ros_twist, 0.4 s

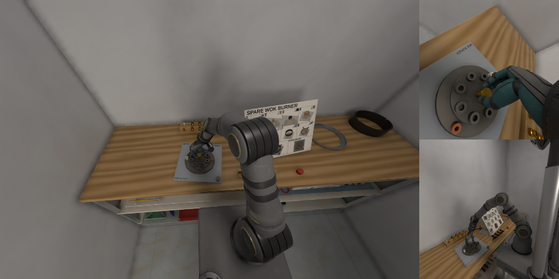R 443 178 65, -4 -21 -98, 15 97 -21, 18, tips 13 23 104, 21 53 105, 6 55 105. Base. Camera 16 153 694, 65 -5 -76, -7 -100 0

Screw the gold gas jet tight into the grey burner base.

twist: {linear: {x: 0.001, y: -0.002, z: -0.002}, angular: {x: -0.01, y: -0.01, z: -2.13}}
gripper: {position: 0.003}
thumb: {thumb_x: 0.000, thumb_y: 0.000, thumb_z: 0.000}
index: {index_x: 0.000, index_y: 0.000, index_z: 0.000}
middle: {middle_x: 0.000, middle_y: 0.000, middle_z: 0.000}
cmd_vel: {linear: {x: 0.000, y: 0.000}, angular: {z: 0.000}}
